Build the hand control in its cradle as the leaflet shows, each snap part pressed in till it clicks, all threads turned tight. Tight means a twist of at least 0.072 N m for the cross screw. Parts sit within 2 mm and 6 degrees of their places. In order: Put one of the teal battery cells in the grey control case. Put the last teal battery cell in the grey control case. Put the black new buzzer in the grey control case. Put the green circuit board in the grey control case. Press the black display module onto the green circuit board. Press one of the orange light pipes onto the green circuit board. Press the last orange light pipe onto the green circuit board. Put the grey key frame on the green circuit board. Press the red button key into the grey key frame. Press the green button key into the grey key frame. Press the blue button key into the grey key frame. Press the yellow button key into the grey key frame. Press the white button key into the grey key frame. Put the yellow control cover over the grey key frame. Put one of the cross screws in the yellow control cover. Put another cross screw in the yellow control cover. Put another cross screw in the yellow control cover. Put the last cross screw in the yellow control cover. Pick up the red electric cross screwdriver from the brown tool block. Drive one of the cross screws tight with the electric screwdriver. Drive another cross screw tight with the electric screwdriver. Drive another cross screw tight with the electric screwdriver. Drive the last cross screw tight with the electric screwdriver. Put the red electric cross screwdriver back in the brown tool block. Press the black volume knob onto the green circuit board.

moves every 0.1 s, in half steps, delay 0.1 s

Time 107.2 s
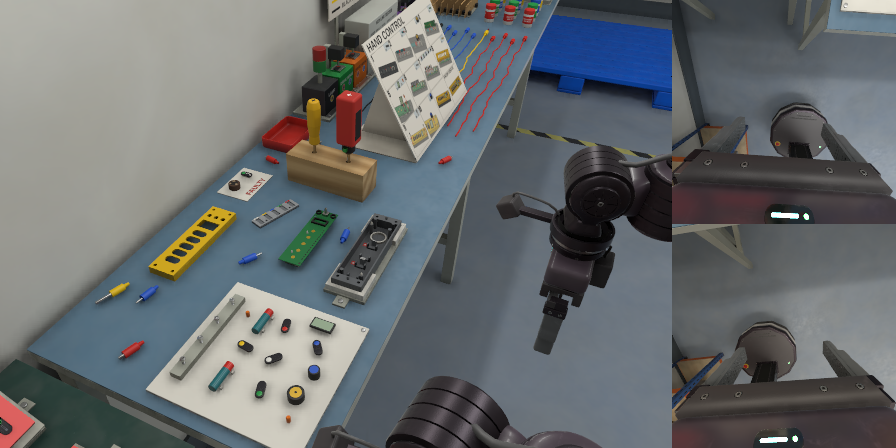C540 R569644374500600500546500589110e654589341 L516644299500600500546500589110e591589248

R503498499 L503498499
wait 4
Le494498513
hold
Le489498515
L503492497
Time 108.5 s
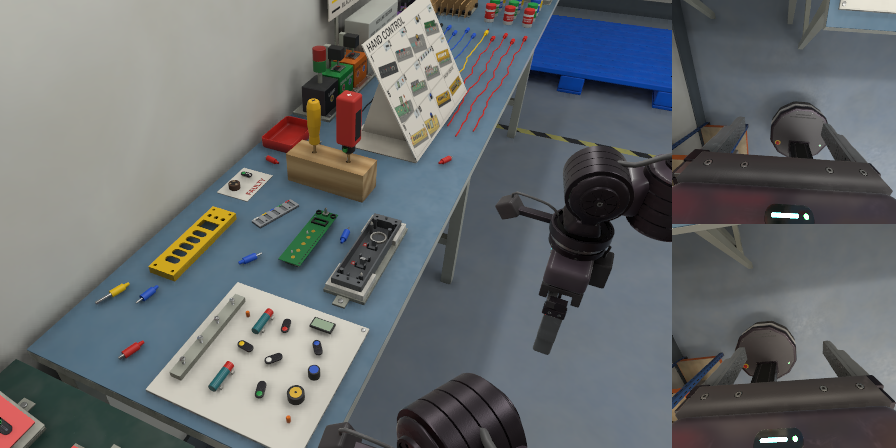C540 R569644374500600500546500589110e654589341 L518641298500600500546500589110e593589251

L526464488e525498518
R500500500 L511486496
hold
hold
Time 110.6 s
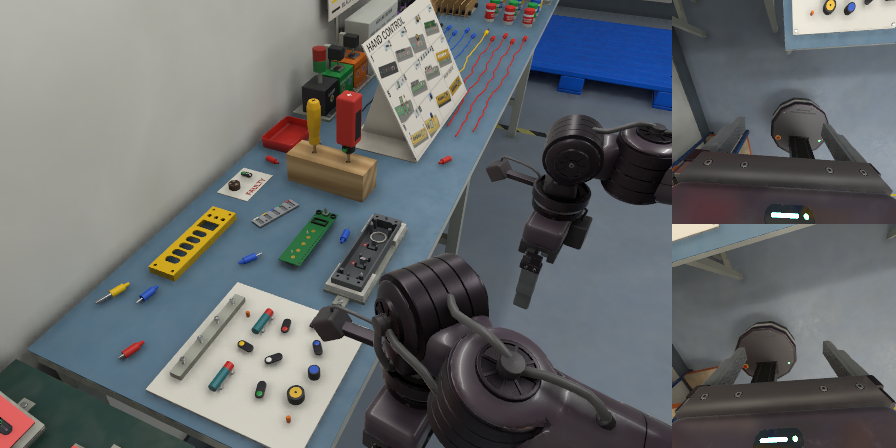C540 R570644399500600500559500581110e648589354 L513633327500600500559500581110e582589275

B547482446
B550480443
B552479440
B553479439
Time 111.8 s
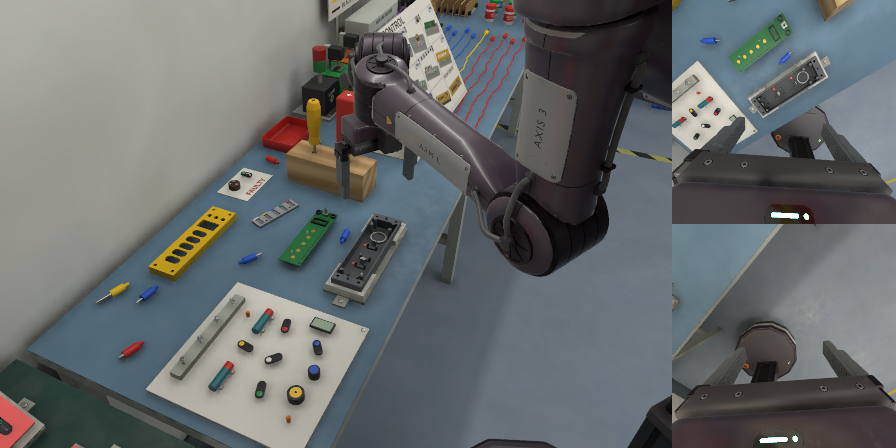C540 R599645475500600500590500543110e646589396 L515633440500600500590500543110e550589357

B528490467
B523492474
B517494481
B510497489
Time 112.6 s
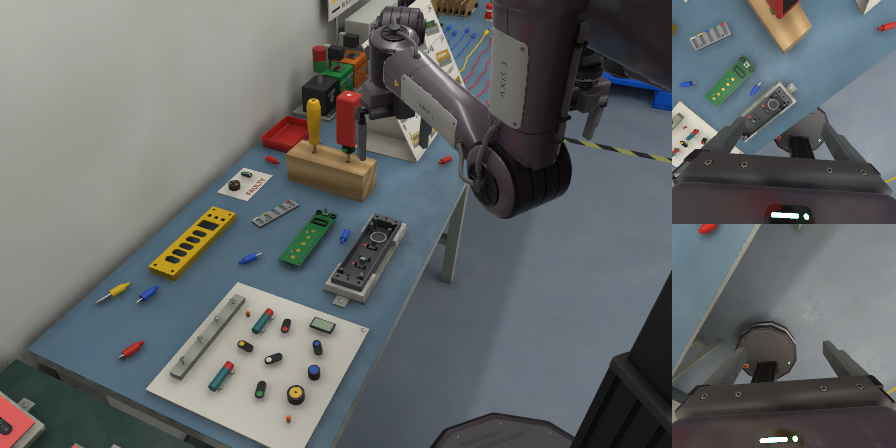C540 R610644489500600500594500533110e649589407 L523633463500600500594500533110e549589380

hold
hold
hold
hold
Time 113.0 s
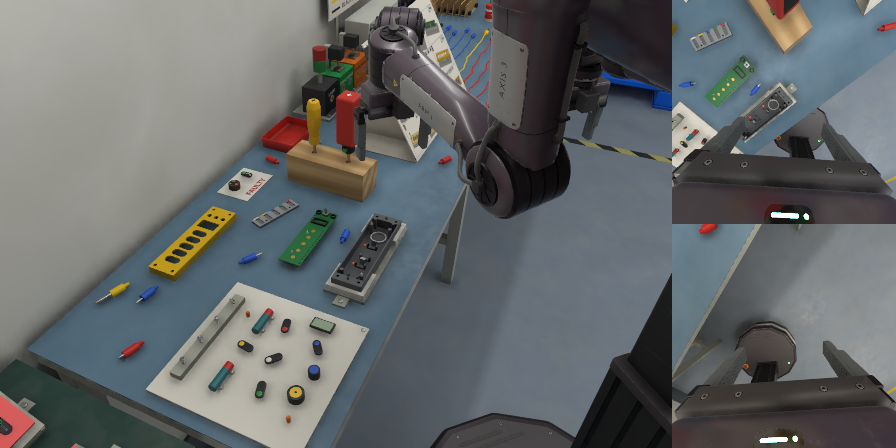C540 R610645489500600500594500533110e648589407 L522633463500600500594500533110e549589380

hold
hold
L499496502502500501500
L497494512503502503500
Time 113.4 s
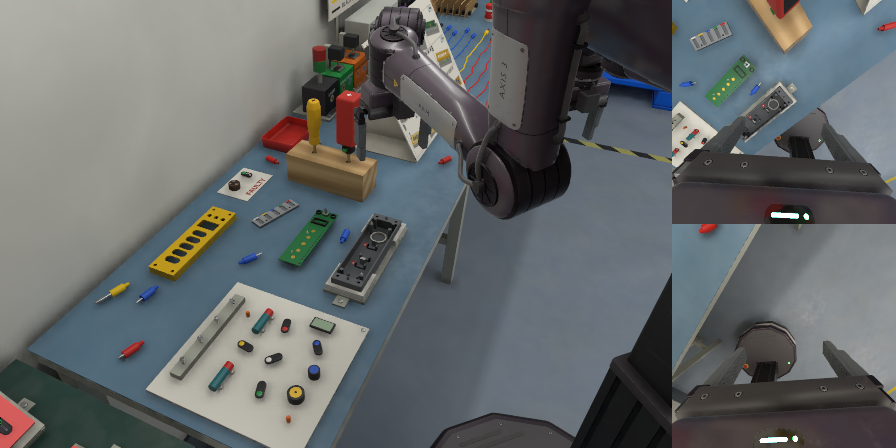C540 R610644489500600500594500533110e648589407 L522633463500600500594500533110e549589380

L493488521508506506500
L488482530512510508500
L487474538515512511500
L487470547517514515500
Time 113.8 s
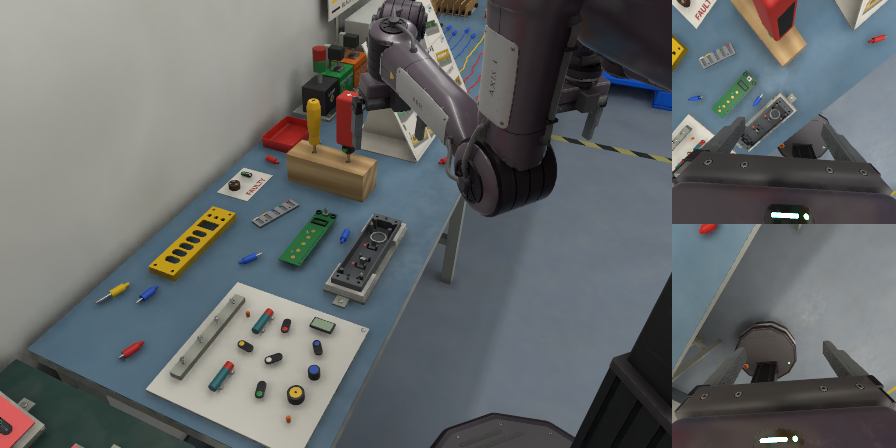C540 R610644489500600500594500533110e648589407 L520629470494599508596504527110e543589381

L486464555518518517500
L487460558520522518500
L490458559522526519500
L494456561524528520500
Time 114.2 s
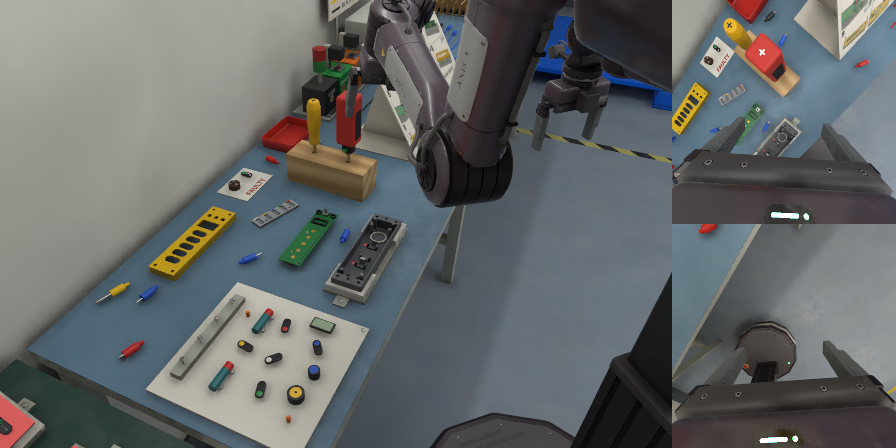C540 R610644489500600500594500533110e648589407 L517622481484596523598513514110e534589384

R501498498 L497456558523530522500
L501460551523534522500
L501464545520536523500
L502472534516538523500
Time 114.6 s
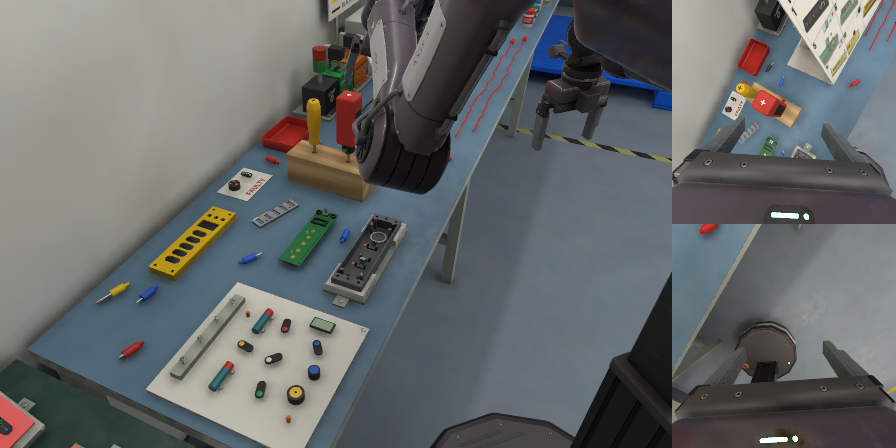C540 R610644489500600500594500533110e648589407 L517613494477587543596528494110e517585386

L501484522511538520500e414456509
L496496509506538520500e411446507
L485508495502536521500e412438499
L473520481496536518500e417432493
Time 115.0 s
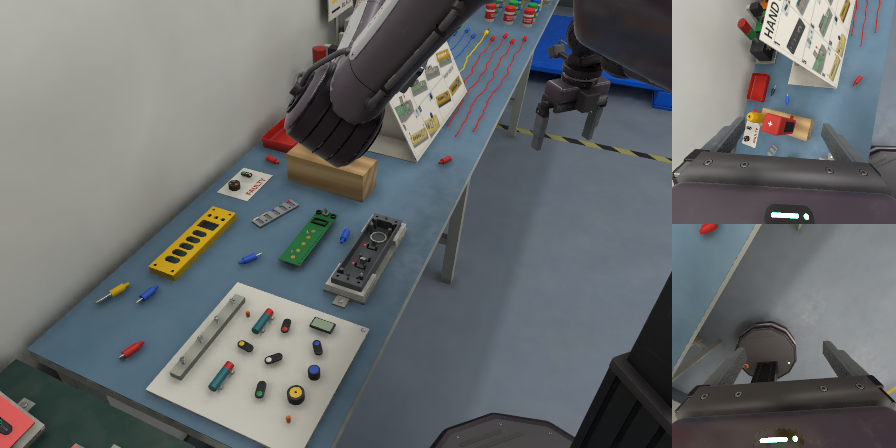C540 R610644489500600500594500533110e648589407 L516611498477580556584545470110e497575388

L461528465492532516500e422426488
L447534447487528514500e428422480
L432540432482522511500e437418475
L421540418478518510500e446416469
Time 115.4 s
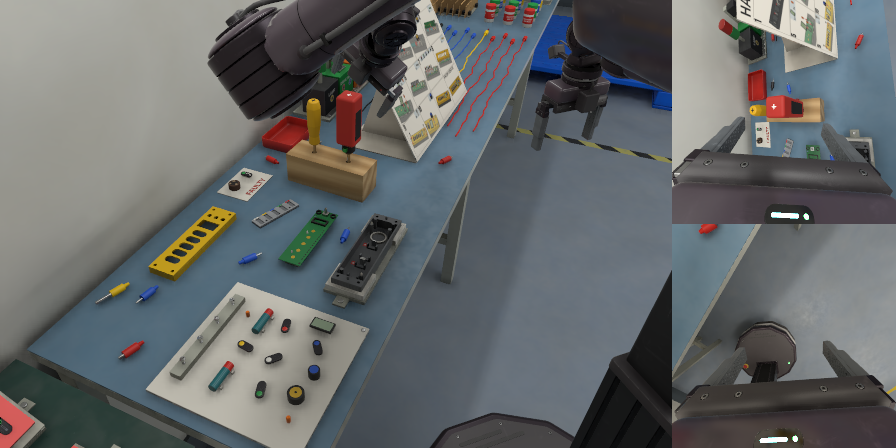C540 R610644489500600500594500533110e648589407 L506618490481581555569551448110e480559384

L410540404477512507500e454416461
L405534390474506504500e463416456
L404528379473500501500e473420453
L408522370474496499500e482424448
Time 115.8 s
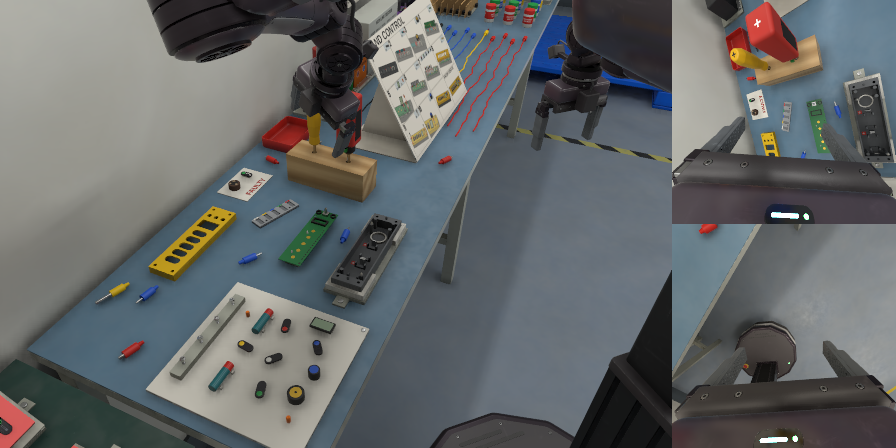C540 R610644489500600500594500533110e648589407 L486627468481589540562543434110e469540375

R503500499 L415516364473492496500e487428446
L425508362475486493500e496436446
L437504363477484492500
L450500365481482489500
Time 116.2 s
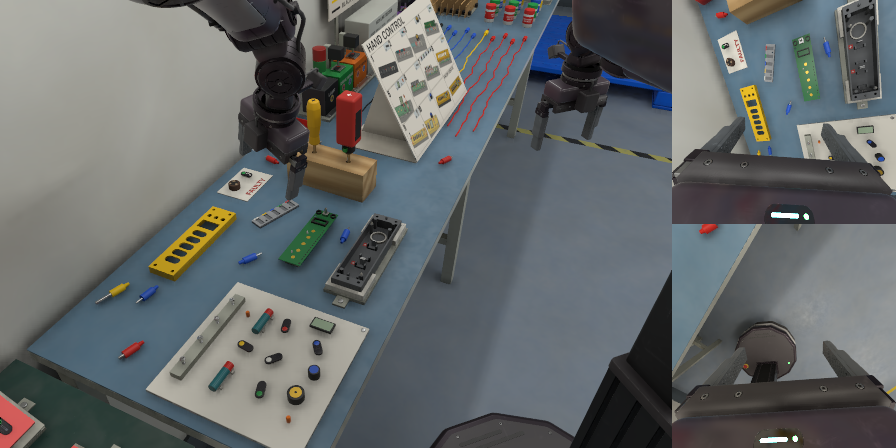C540 R609644489500600500594500533110e648589407 L467630438482596521569528433110e466523363

L463498371483480488500
Re499500502 L476496381485480489500e517464448
L488494393488480488500e519472454
L497494406491480487500e518480456
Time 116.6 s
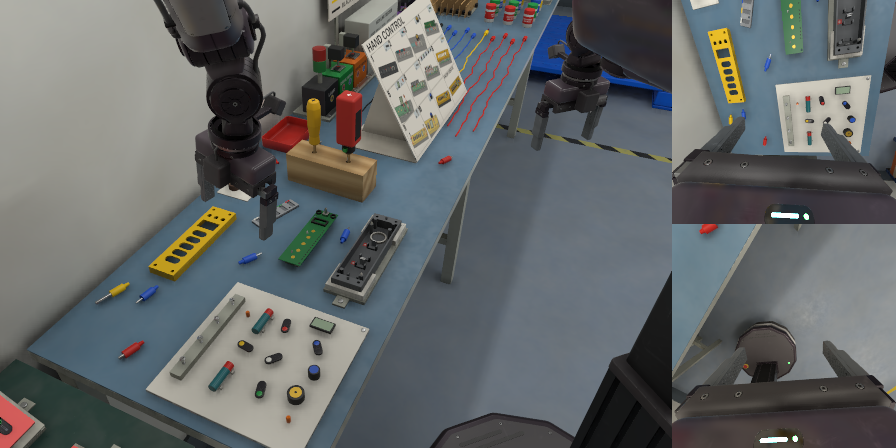C540 R610644489500600500594500533110e648589407 L459630411489599507580513441110e469512350

L504496414492482488500
L507494433495484491500
L509496442495486491500
L508496458497490492500e512496479
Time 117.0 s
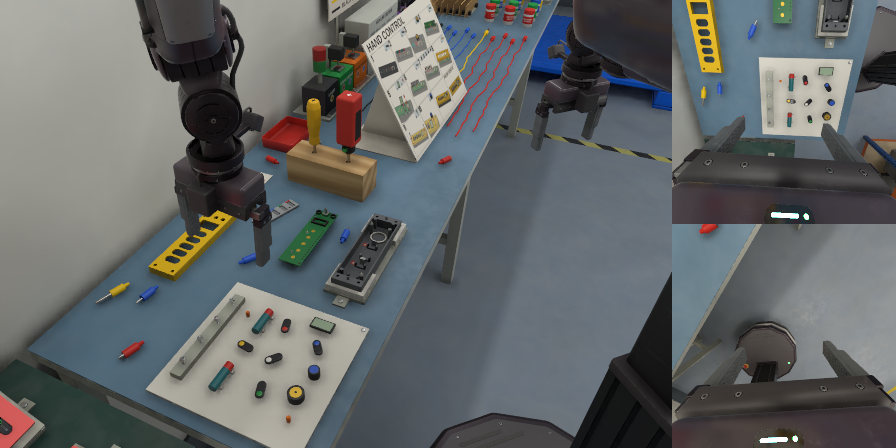C540 R610644489500600500594500533110e648589407 L459629393497600501588503452110e474507341

L507498470498494495500
L505498485499496497500
hold
hold
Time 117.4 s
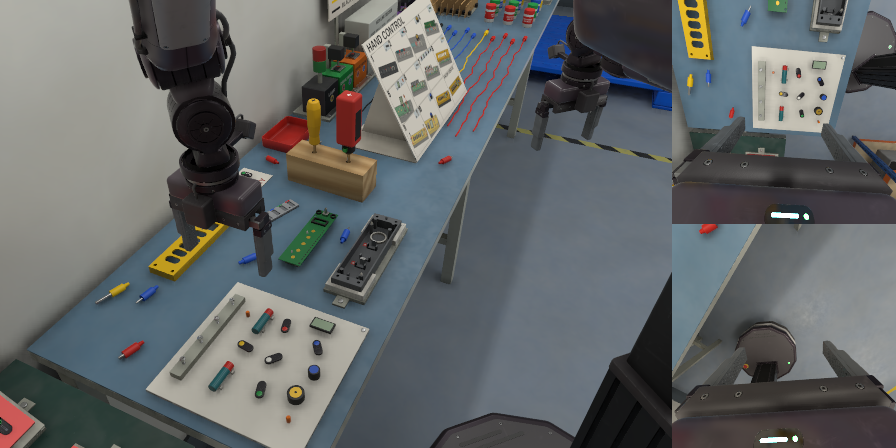C540 R610644489500600500594500533110e648588407 L460629388500600500590500456110e476506338

hold
hold
hold
L504496500
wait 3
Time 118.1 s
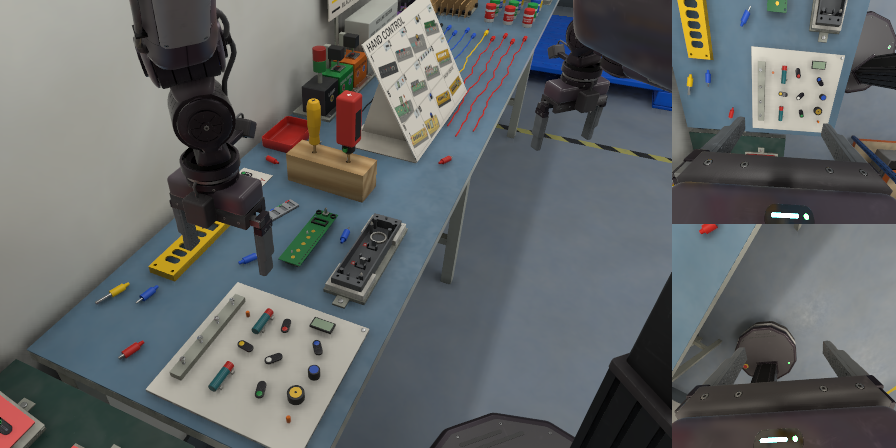C540 R610644489500600500594500533110e648588407 L460629388500600500590499456110e476506338

L505512504500500500460
L508528512499500502460
L512550521499500502460
L514568531
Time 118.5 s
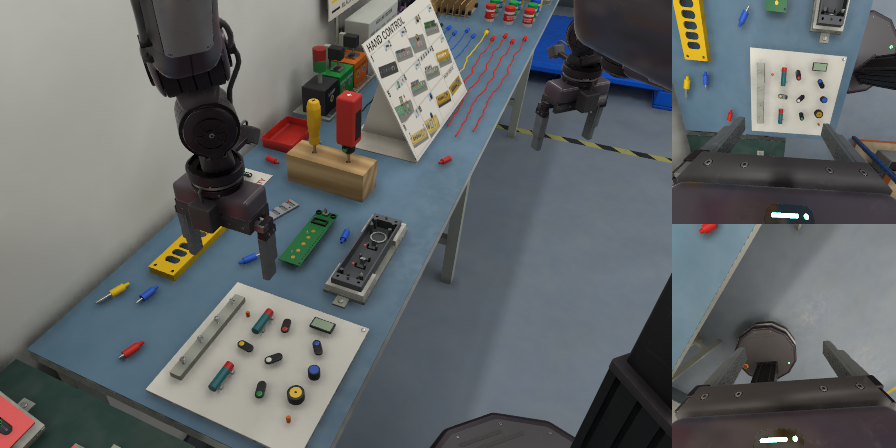C540 R610644489500600500594500533110e648588407 L461633390500600499590500456109e474508340

L516582536502500501460
L516586536502500501460
L517580534502500501460
L516572532501500503468
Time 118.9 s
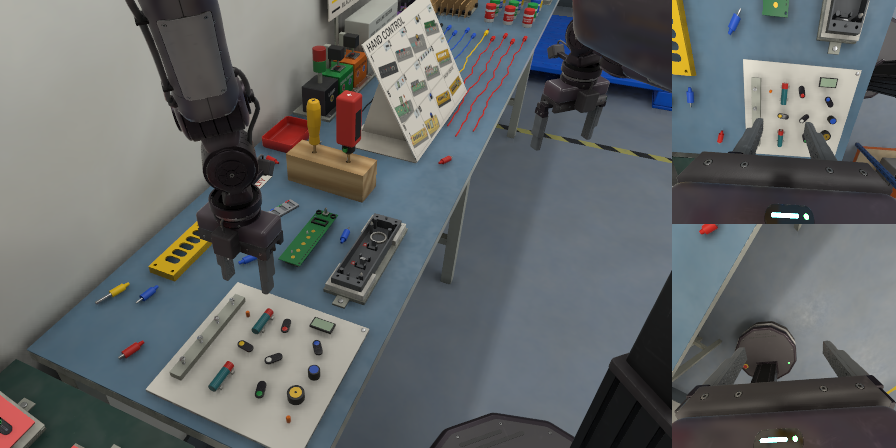C540 R609644489500600500594500533110e648588407 L464652398500600500590500456051e468518355

L513554524
L509534513500500500500
L505514504
hold
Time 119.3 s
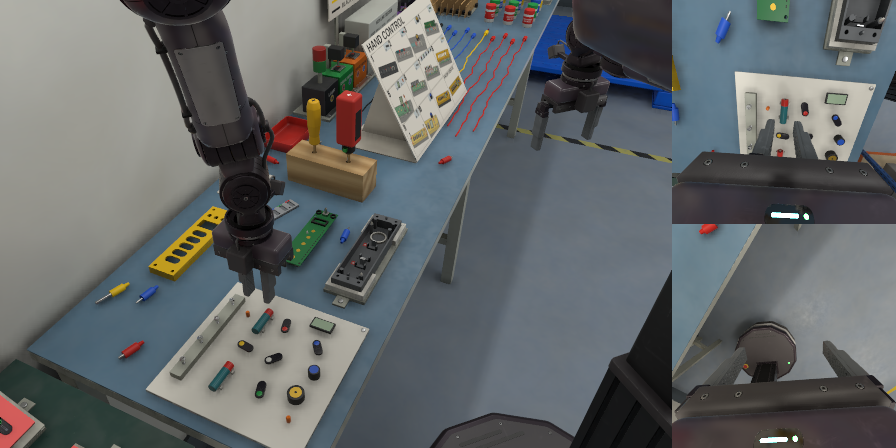C540 R610644489500600500594500533110e648588407 L466663403500600500590500457026e467527366

hold
hold
hold
L502498501
hold
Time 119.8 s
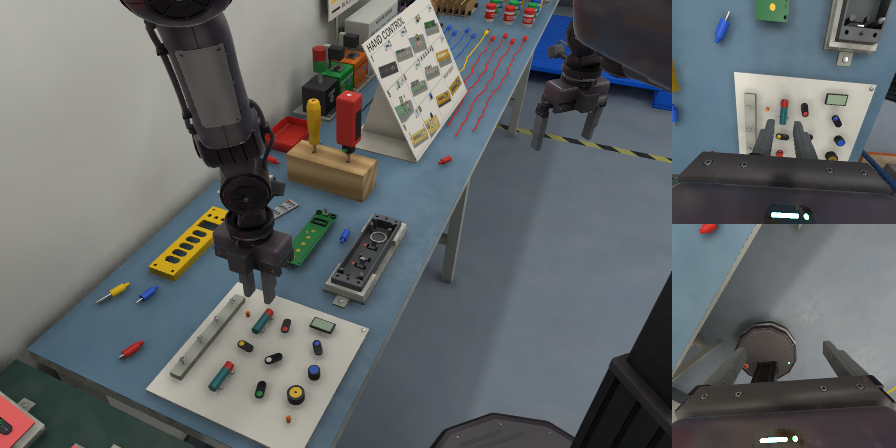C540 R610644489500600500594500533110e648588407 L466663403500600500590500457026e467527366

L500498500
hold
hold
hold
L503514499
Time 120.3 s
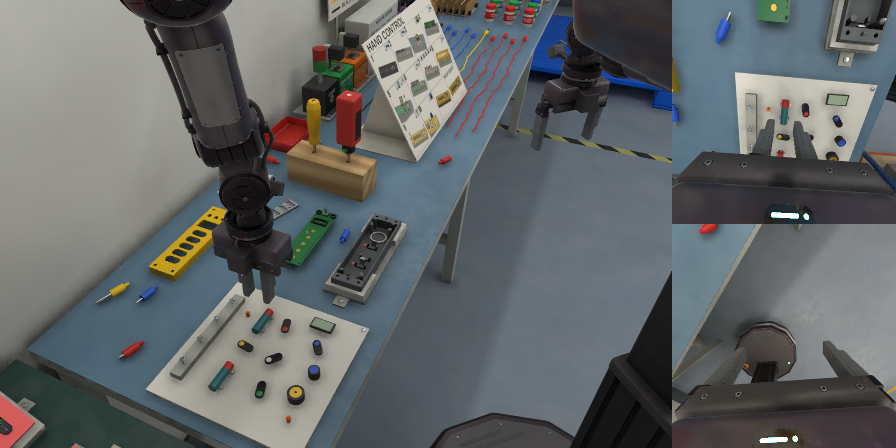C540 R610644489500600500594500533110e648588407 L466663403500600500590500457026e467527366

L503534497
L503552497
L501560498
L503548499
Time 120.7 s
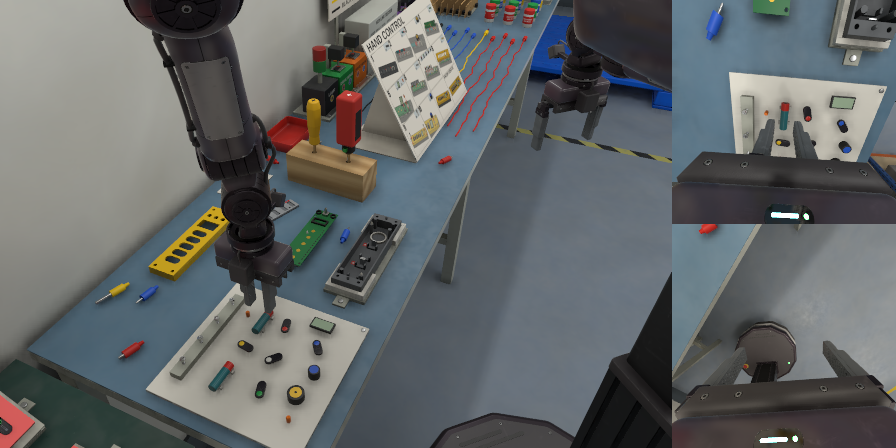C540 R610644489500600500594500533110e648588407 L466670403500600500590500457026e467532370

L503530497
L503514497
hold
hold
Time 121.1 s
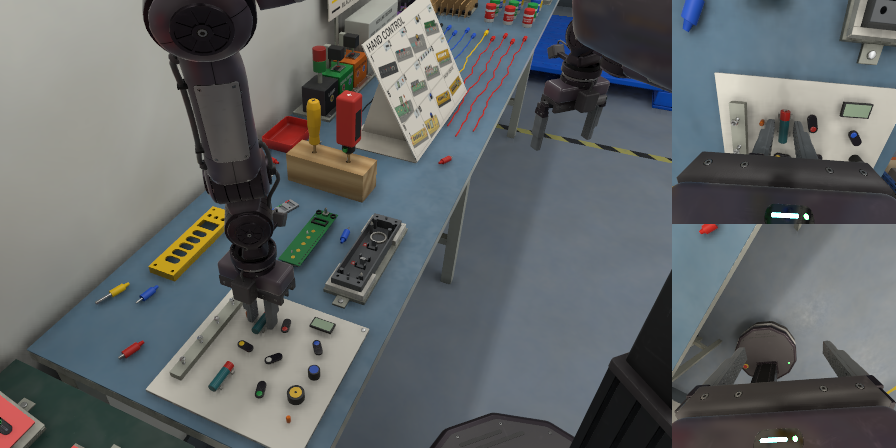C540 R609644489500600500594500533110e648588407 L466678403500600500590500457026e469538374

hold
L500498500500500500474
hold
hold
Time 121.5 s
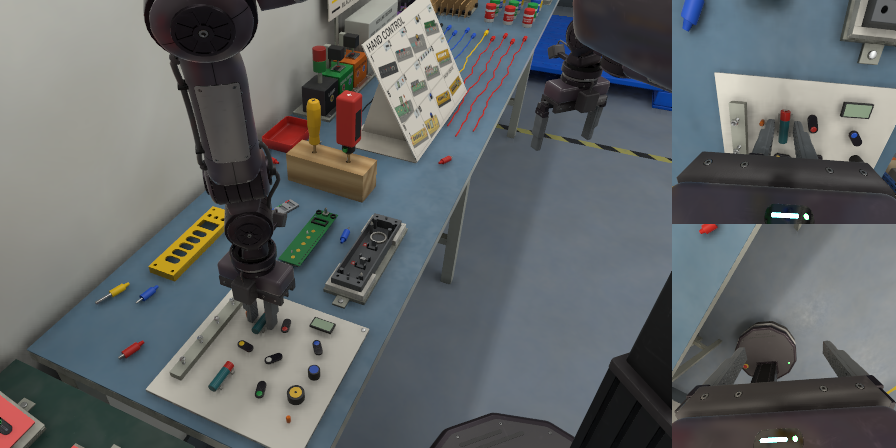C540 R609644489500600500594500533110e648588407 L466678403500600500590500457026e469538375

hold
L503496499
hold
L503496499
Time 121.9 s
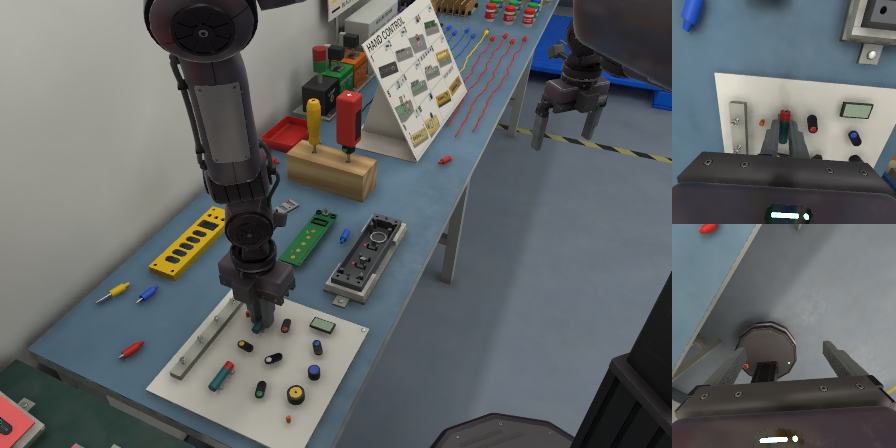C540 R610644489500600500594500533110e648588407 L466678403500600500590500457013e469538374

L502484501
L502468501
L503446499
L507426499
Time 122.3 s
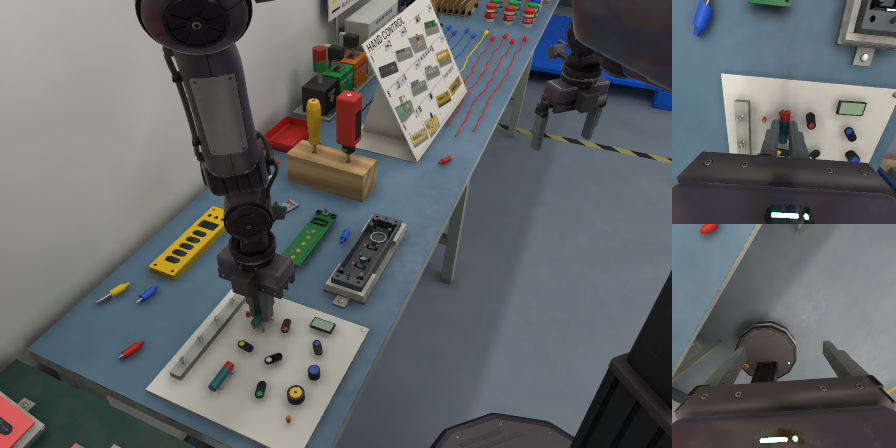C540 R609644489500600500594500533110e648588407 L466673403500600500590500457013e468535373

L522418510
L537420524
L555438538
L570462548
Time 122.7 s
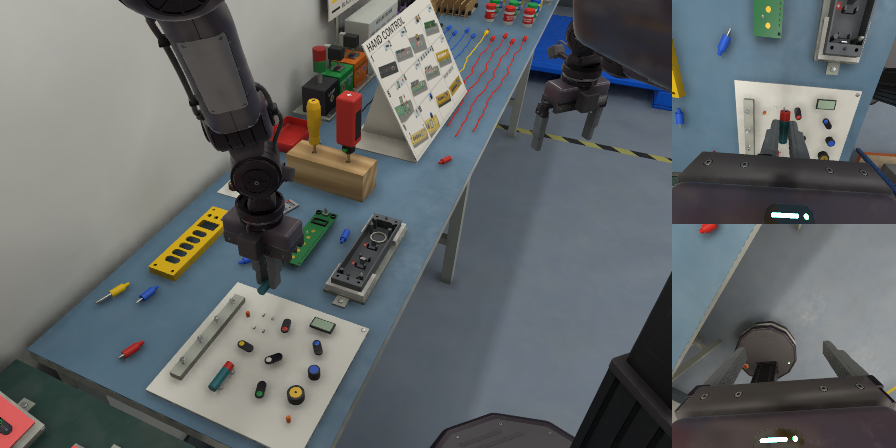C540 R610644489500600500594500533110e648588407 L471656407500600500590501457013e467525364

L581482555
L582494557e496522556
L582500557e499528564
L581506555e507538567
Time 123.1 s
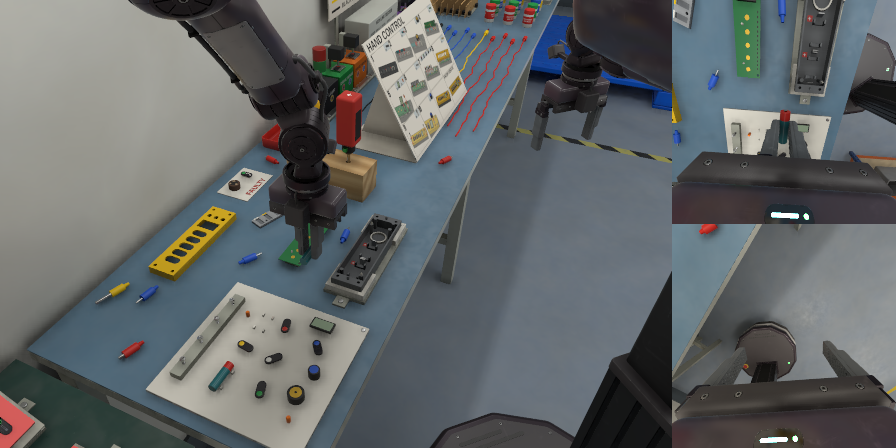C540 R610644489500600500594500533110e648589407 L488653419500600500590500457013e466528370

L577522548e511542571
L568538544
L549556531
L531566519
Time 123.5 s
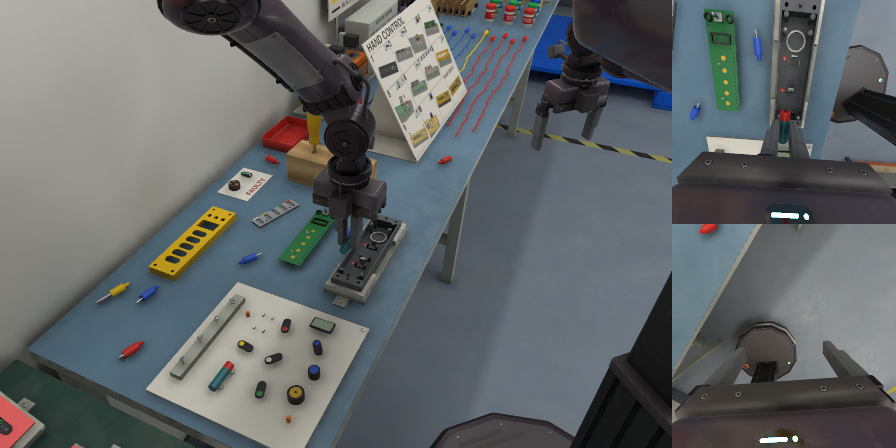C540 R610644489500600500594500533110e648589407 L504659430500600500590500457013e468536385

L513556506
L504536500
L501516498
hold
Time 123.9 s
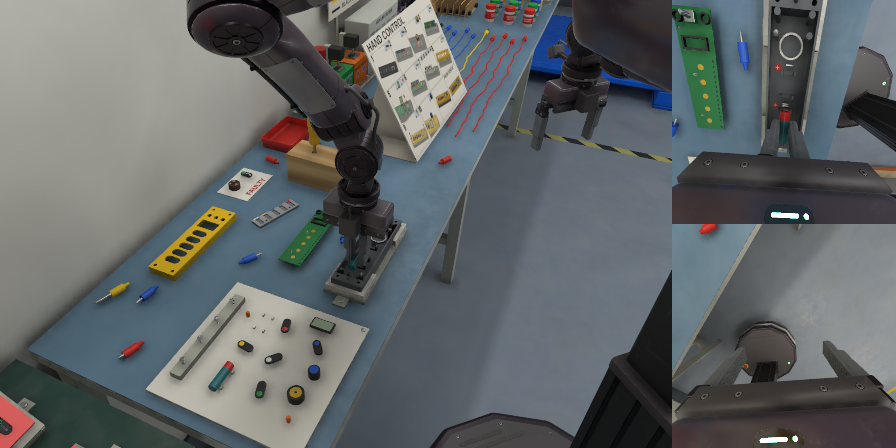C540 R609644489500600500594500533110e648589407 L506670431500600500590500457013e473545392

hold
L501506498
L501512498
L502514496
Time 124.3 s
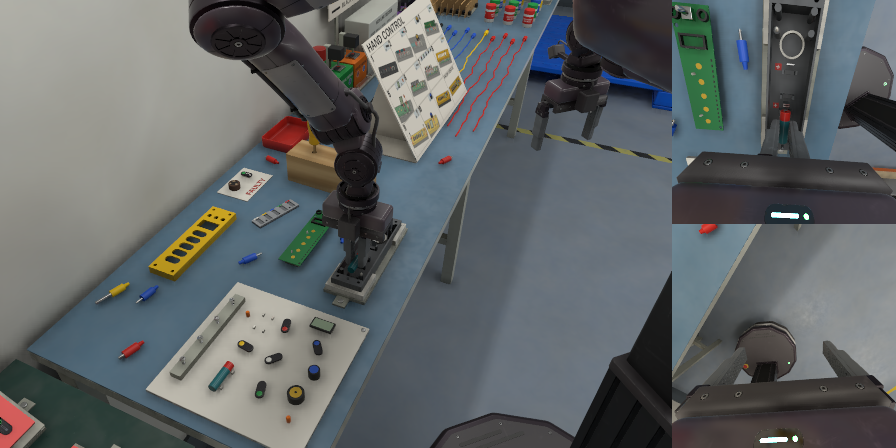C540 R610644489500600500594500533110e648589407 L506672431500600500590500457013e473545392

L501512498
L501512498
L503512499
hold
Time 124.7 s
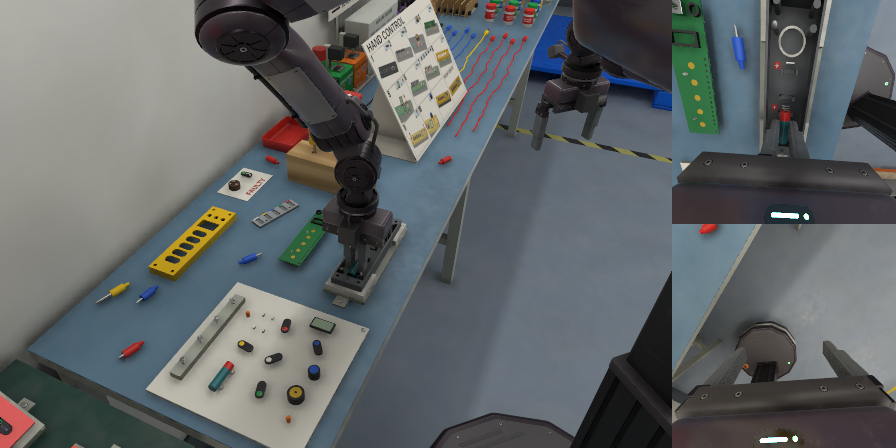C540 R610644489500600500594500533110e648589407 L506674431500600500590500457013e474547393

L501506498
hold
hold
L501510498
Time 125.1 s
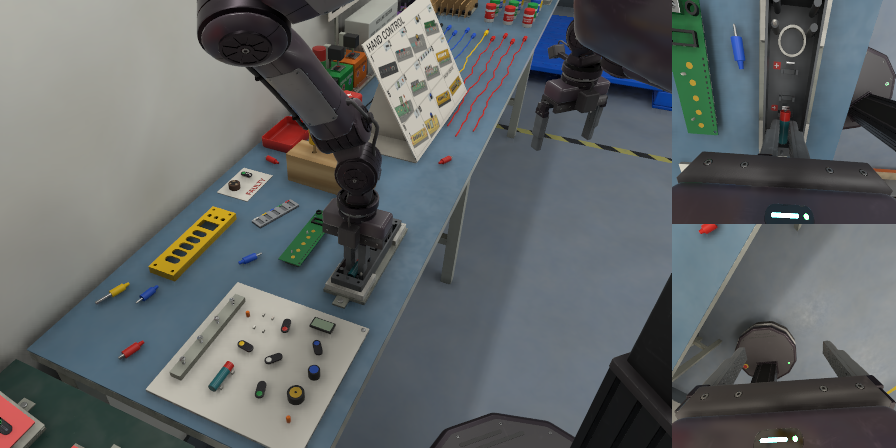C540 R610644489500600500594500533110e648589407 L506675431500600500590500457013e474547393

L501516498
L501522498
L501528498
L501530498
